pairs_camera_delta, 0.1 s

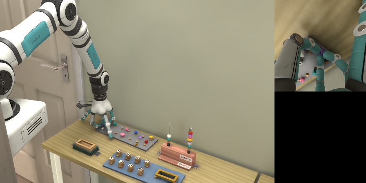R -169 165 1525, 0 90 45, 72 -31 62, 10, tips 0 -13 132, 106 -35 135, 8 11 132, -8 10 132, -107 -35 135. Base. Camera 832, 0 -90 -44

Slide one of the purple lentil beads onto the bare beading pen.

position x=+0 y=-1 z=+0 grip=-10 thumb thumb_x=+0 thumb_y=+2 thumb_z=-1 index index_x=-1 index_y=+1 index_z=+2 middle middle_x=-1 middle_y=-1 middle_z=-1 ring ring_x=+1 ring_y=-1 ring_z=-1 little little_x=+4 little_y=+1 little_z=+3 | base forward=+0 left=+0 turn_left=+0.0
